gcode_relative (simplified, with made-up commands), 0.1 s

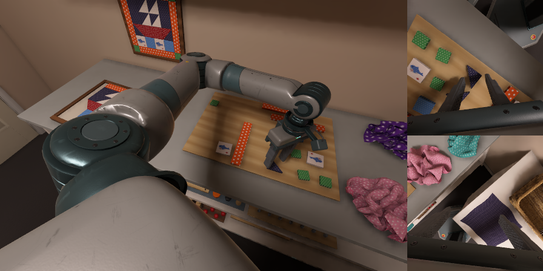R 452 -366 274, 0 0 -100, -32 -95 0, 128. L 496 172 54, 0 0 -100, -97 24 0, 52. Base. Head 52 50. Camera 102 60 582, 39 51 -77, 79 -61 0

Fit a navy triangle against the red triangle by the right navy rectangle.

T2 G91 G1 X-0.1 Y0.1 Z-3.1
